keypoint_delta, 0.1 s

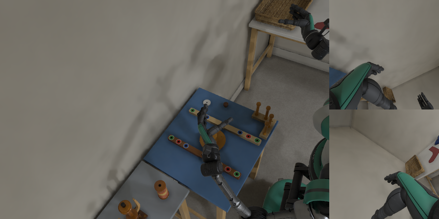R 411 787 1029, -78 -10 62, 62 4 78, 96, tips 15 -12 123, 21 106 124, 4 106 125, -13 107 122, -28 104 102. L 74 920 640, 64 -16 75, 75 -5 -65, 96, tips 15 12 123, 21 -106 124, 4 -106 125, -13 -107 122, -28 -104 102. Base. Camera 1401, -12 80 59, 99 15 0

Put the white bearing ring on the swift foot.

R498498496500501500500500499 L498500496500500500500500500 B500500500
